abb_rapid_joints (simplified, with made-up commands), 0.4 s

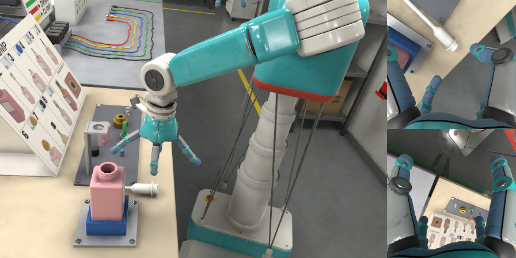R joints 103 26 -54 109 -70 104 -161, 281 -5 358, 0 0 -100, 0 100 0, 126, tips 0 -73 123, 72 0 123, 0 72 123, -72 0 123. L joints 57 111 -87 114 -83 55 -64, 292 549 110, 0 0 -100, 21 -98 0, 63, tips 0 43 123, 96 0 109, 0 -33 123, -93 0 111. Torso joints 469. Base. Camera 136 1101 591, 12 -82 -56, -96 -24 14
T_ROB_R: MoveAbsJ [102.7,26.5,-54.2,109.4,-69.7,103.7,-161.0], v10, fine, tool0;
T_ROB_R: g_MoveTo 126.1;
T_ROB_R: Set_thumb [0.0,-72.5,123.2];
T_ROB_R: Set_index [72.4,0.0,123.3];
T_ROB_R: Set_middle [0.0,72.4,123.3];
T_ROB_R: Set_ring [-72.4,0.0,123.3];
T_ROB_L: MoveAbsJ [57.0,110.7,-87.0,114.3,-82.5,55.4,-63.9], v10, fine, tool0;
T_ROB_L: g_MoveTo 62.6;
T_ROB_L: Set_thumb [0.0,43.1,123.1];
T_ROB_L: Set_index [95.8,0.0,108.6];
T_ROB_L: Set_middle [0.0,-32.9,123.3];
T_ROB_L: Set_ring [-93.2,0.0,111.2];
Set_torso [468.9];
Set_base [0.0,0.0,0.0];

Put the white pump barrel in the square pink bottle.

T_ROB_L: MoveAbsJ [53.1,106.6,-89.1,114.0,-87.8,49.5,-59.0], v150, fine, tool0;
T_ROB_L: g_MoveTo 40.0;
T_ROB_L: Set_thumb [0.0,28.8,123.2];
T_ROB_L: Set_index [95.8,0.0,108.4];
T_ROB_L: Set_middle [0.0,-25.5,123.3];
T_ROB_L: Set_ring [-96.1,0.0,108.9];
Set_base [-0.2,0.0,0.0];
